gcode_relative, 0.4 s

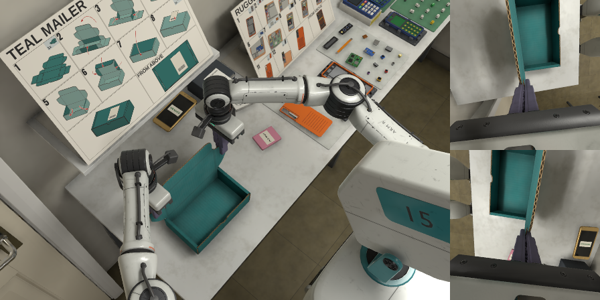R 561 -79 962, -5 -1 -100, 100 1 -5, 2. L 560 176 962, -5 0 -100, -100 -1 5, 2. Base. Camera 134 371 2100, 32 -35 -88, -73 -68 0

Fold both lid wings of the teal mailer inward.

T1 G91 G1 X-11.8 Y3.1 Z1.1 A-1.1 B-0.3 C-24.9 S0.0
T2 G91 G1 X-12.0 Y-3.3 Z-0.1 A1.1 B-0.1 C24.7 S0.0
